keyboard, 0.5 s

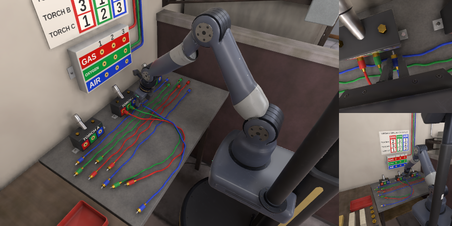R -132 714 822, -32 93 19, 50 0 86, 15. Base. Camera 748, 2 69 73, 100 -3 0

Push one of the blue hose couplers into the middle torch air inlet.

> a16 w9 x15
